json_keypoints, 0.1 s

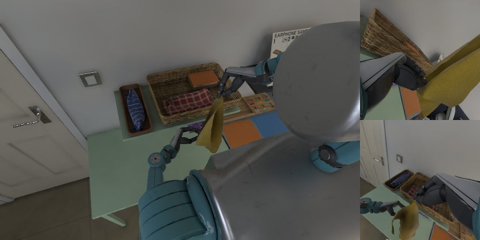R 325 -33 663, -6 41 -91, 99 14 0, 0, tips 13 48 123, 22 48 125, 5 51 126. L 333 7 413, -18 -98 0, -98 18 0, 6, tips 15 -37 124, 21 -58 125, 4 -58 125. Base. Camera -12 260 1095, 53 -24 -81, -33 -94 6
{"right": {"points": [332.7, -81.5, 771.9, 315.6, -34.1, 662.6, 335.3, -31.2, 662.5], "thumb": [12.7, 47.9, 122.7], "index": [22.2, 47.6, 124.8], "middle": [4.9, 51.2, 125.9]}, "left": {"points": [354.2, 125.1, 413.5, 320.3, 9.3, 413.3, 345.5, 4.8, 413.4], "thumb": [15.3, -37.5, 123.8], "index": [21.1, -57.8, 125.5], "middle": [4.4, -58.4, 125.4]}, "base": [0.0, 0.0, 0.000]}

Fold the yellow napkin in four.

{"right": {"points": [332.8, -81.5, 771.9, 315.6, -34.1, 662.5, 335.4, -31.2, 662.5], "thumb": [17.9, 69.2, 112.2], "index": [18.4, 30.3, 116.0], "middle": [5.1, 41.9, 120.5]}, "left": {"points": [353.5, 125.0, 413.4, 323.3, 8.5, 413.3, 343.0, 5.1, 413.3], "thumb": [15.3, -40.5, 124.8], "index": [21.1, -52.8, 125.5], "middle": [4.4, -53.4, 125.4]}, "base": [-0.1, 0.0, 0.000]}
